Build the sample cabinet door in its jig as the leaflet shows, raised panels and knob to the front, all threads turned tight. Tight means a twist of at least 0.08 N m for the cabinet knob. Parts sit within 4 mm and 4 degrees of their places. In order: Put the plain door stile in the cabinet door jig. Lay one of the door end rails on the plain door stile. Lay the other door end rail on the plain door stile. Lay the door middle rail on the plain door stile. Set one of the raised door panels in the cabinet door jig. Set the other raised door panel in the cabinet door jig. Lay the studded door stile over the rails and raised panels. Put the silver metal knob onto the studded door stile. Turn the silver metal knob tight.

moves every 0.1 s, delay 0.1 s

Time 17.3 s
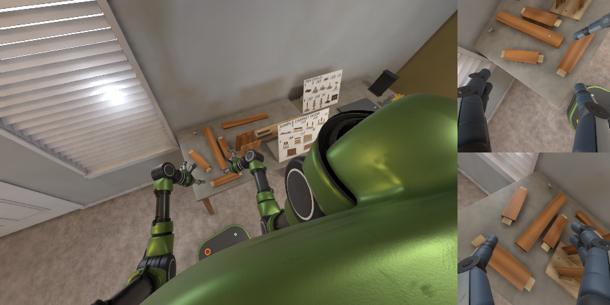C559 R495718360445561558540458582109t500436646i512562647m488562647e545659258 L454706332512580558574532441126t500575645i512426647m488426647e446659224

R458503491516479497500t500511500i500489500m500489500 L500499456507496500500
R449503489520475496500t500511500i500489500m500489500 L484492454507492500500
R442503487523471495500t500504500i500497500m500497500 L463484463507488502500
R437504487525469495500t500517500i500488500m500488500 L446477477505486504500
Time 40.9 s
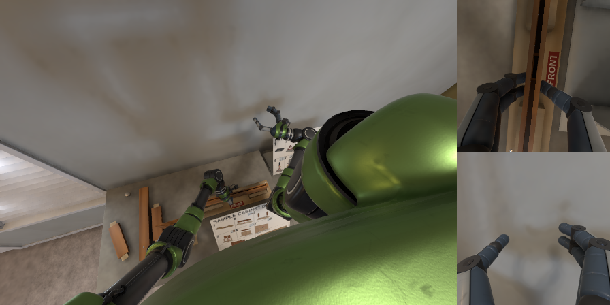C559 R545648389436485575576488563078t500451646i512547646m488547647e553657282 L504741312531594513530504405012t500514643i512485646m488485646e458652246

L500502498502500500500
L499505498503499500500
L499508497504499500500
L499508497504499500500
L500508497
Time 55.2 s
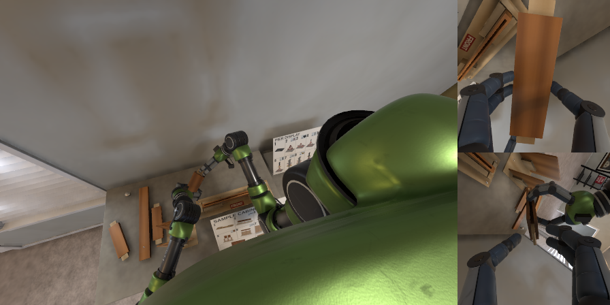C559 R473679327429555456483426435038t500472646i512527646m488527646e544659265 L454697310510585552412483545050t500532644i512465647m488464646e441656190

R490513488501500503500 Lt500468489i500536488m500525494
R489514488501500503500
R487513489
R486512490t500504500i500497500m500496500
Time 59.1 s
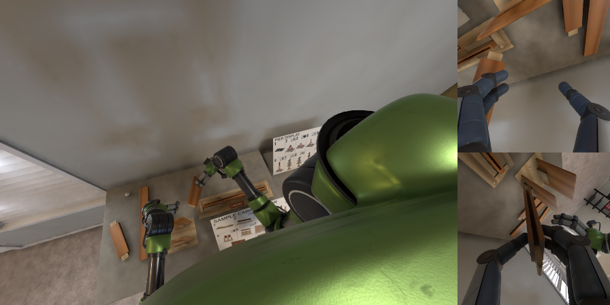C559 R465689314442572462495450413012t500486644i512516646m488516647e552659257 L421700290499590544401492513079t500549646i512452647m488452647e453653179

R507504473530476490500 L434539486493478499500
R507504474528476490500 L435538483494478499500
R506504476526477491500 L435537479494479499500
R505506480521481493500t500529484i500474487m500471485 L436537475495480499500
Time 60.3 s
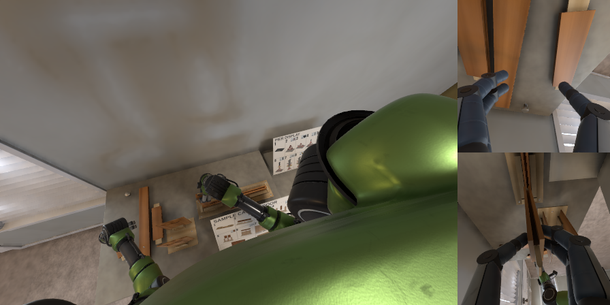C559 R469697301469594485531495405012t500486644i512516646m488515646e568656253 L356740263486597521414499449079t500549646i512452647m488452647e447659213

L461522477498490498500
L471516482498492499500
L479511486499494499500
L489505491
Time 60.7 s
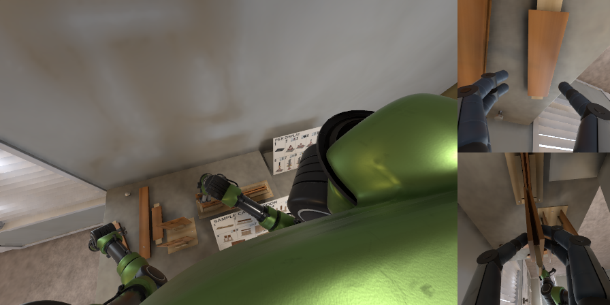C559 R469697301469594485531495405012t500486644i512516646m488515646e568656253 L345747257486597518420500441079t500549646i512452647m488452647e437659218

L495502495
hold
hold
Rt500528485i500474486m500470484
hold
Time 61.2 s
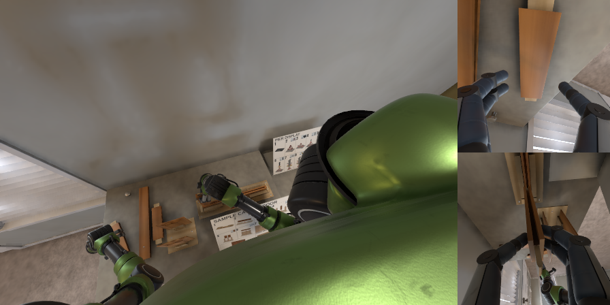C559 R469697301469594485531495405012t500486644i512516646m488515646e568656253 L343747255486597518420500439079t500549646i512452647m488452647e435658219

hold
L501498500
hold
hold
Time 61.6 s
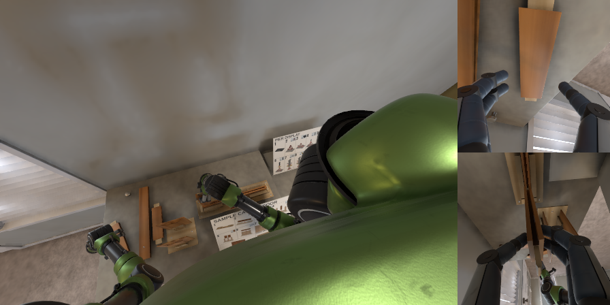C559 R469697301469594485531495405012t500486644i512515646m488515646e568656253 L343747256486597518420500439079t500549646i512452647m488452647e435658219

L501499500
hold
L501499500
hold
R501500500499500501500
R501501501
R502503502498500501500
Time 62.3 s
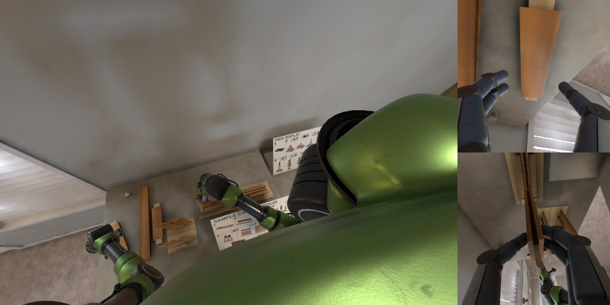C559 R469697301469594485531495405012t500486644i512515646m488515646e568656253 L344747256486597518420500440079t500549646i512452647m488452647e435658219

R501504503497499501500
R501503503
hold
hold
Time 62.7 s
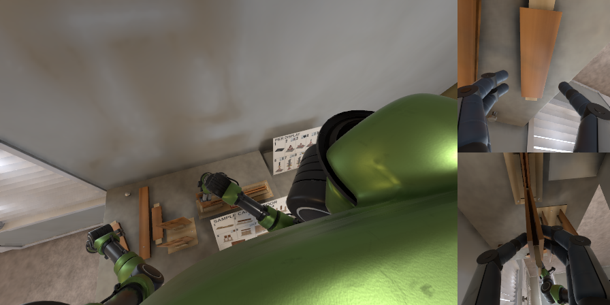C559 R469698302468593482532492405012t500486644i512515646m488515646e566656253 L344747256486597518420500440079t500549646i512452647m488452647e435658219

hold
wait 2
R501501499
R501502498
R501502498499500500500t500528486i500474486m500470483
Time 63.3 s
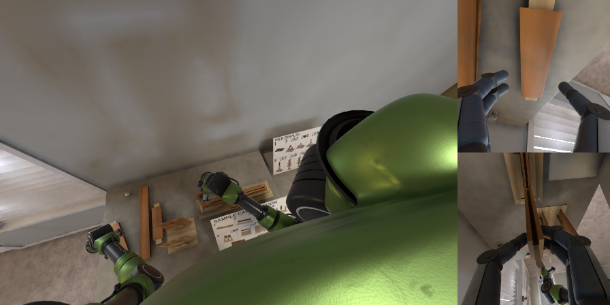C559 R469699303468593482532492406012t500486644i512515646m488515646e566656252 L344747256486597518420500440079t500549646i512452647m488452647e435658219

R502502498
R502502499
R502503499
R501505499t500530484m500472485
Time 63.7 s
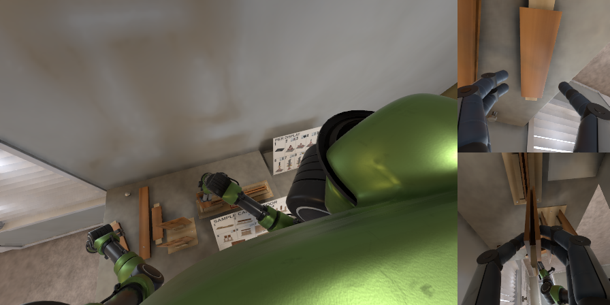C559 R470700302468593481532491406012t500485645i512514645m488514645e567656252 L344747256486597518420500440079t500549646i512452647m488452647e435658219

R501507499
R501510499
R501511499
R501512499
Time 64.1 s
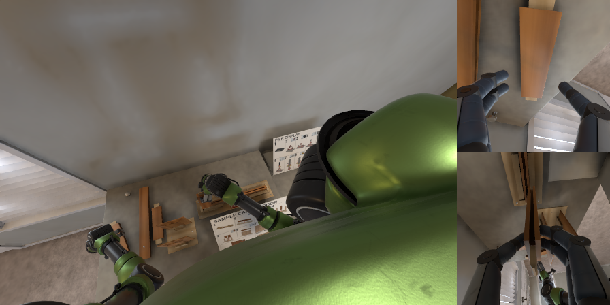C559 R470703302468593481532491406012t500485645i512514645m488514645e567656252 L344747256486597518420500440079t500549646i512452647m488452647e435658219

R501510499
R501509500
R501506500
R501504500
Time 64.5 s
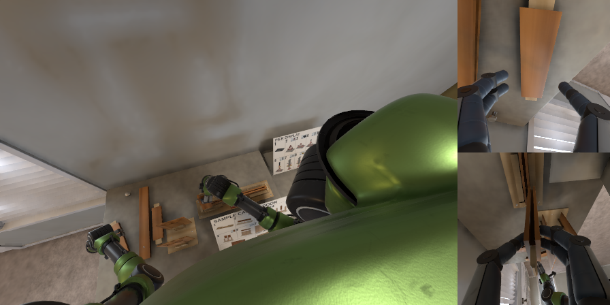C559 R470706302468593481532491406012t500485645i512514645m488514645e567656252 L344747256486597518420500440079t500549646i512452647m488452647e435658219

hold
hold
R502495499
R502487499
R501478499
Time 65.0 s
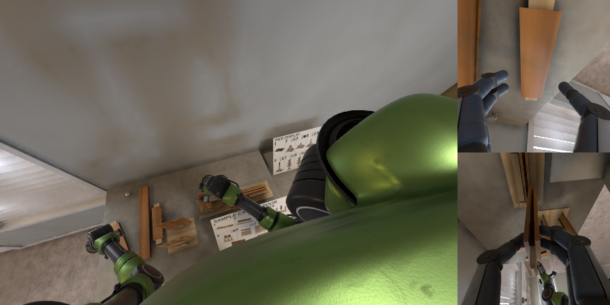C559 R470706302468593481532491406012t500485645i512514645m488514645e567656252 L344747256486597518420500440079t500549646i512452647m488452647e435658219

R501473499
R501474499
R501479499
R501486499i500476488
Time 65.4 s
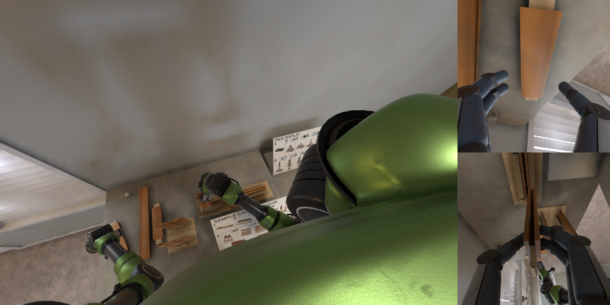C559 R470697302468593481532491406012t500485645i512514645m488514645e566656252 L344747256486597518420500440079t500549646i512452647m488452647e435658219

hold
hold
hold
R501499499502500500500
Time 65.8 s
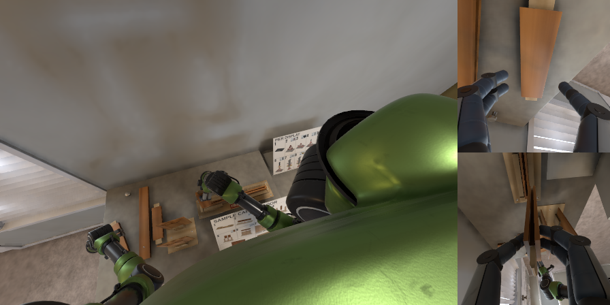C559 R470695302468593481532491406012t500485645i512514645m488514645e566656253 L344747256486597518420500440079t500549646i512452647m488452647e435658219

R501499499504501501500
R501499498505502502500
R501499499505503502500
R501499498505503502500
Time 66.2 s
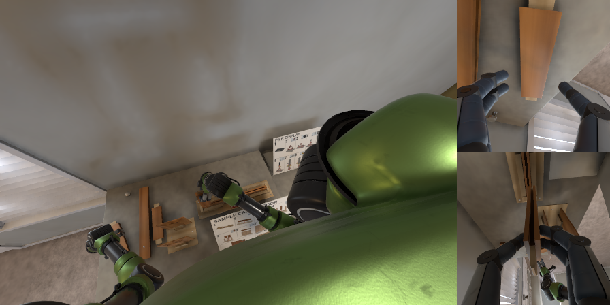C559 R470695302467593485530495405012t500485645i512514645m488514645e568655253 L344747256486597518420500440079t500549646i512452647m488452647e435658219

R501500499505502501500
R501503499504501501500
R501507499
R501509499
